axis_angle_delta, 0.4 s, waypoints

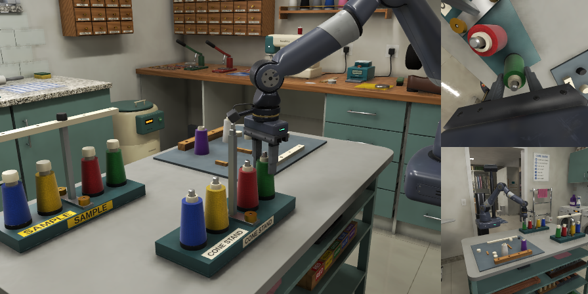R 449 368 915, 0 -1 -100, 95 -30 0, 44. Base. Camera -32 1207 1274, 56 -77 -31, -81 -59 -1

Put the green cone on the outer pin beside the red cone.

position: 0.0 0.0 -0.1; rotation: 0.96 -0.29 0.02 0.5; gripper: 5.5
base: 0.0 0.0 0.0
